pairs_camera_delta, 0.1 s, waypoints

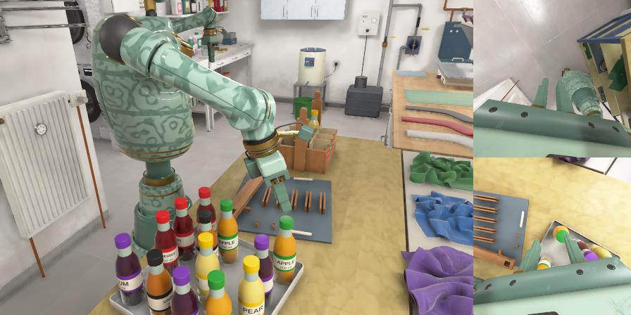R 94 87 708, 33 84 43, 15 40 -90, 46. L -131 -513 1776, 2 91 42, 42 37 -83, 16. Base. Camera 1440, -2 -91 -42

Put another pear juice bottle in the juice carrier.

R: position x=-14 y=+13 z=-27 rotation rx=+0.1 ry=+2.3 rz=+0.7 | L: position x=+0 y=+0 z=+0 rotation rx=-0.1 ry=+0.2 rz=+0.1 | base forward=+0 left=+0 turn_left=+0.0
